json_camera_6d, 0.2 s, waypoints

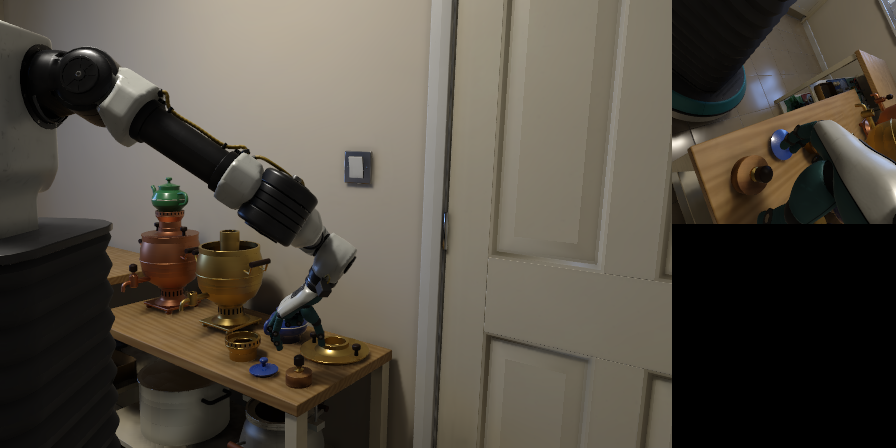R -81 262 1143, 11 94 32, -99 8 13, 80, tips 15 -2 124, 23 91 125, 6 95 125, -10 40 66, -21 39 60. Base. Camera 525, 2 -99 -15
{"arm": {"position": [-0.081, 0.262, 1.143], "rotation": [-0.096, 0.335, -0.937, -0.989, 0.076, 0.128], "gripper": 0.080, "thumb": [0.015, -0.002, 0.124], "index": [0.023, 0.091, 0.125], "middle": [0.006, 0.095, 0.125], "ring": [-0.010, 0.040, 0.066], "little": [-0.021, 0.039, 0.060]}, "base": [0.000, 0.000, 0.000]}

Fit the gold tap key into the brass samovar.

{"arm": {"position": [-0.081, 0.286, 1.146], "rotation": [-0.095, 0.335, -0.937, -0.989, 0.077, 0.128], "gripper": 0.059, "thumb": [0.015, 0.010, 0.124], "index": [0.024, 0.080, 0.126], "middle": [0.006, 0.083, 0.125], "ring": [-0.010, 0.040, 0.067], "little": [-0.021, 0.039, 0.060]}, "base": [0.000, 0.000, 0.000]}
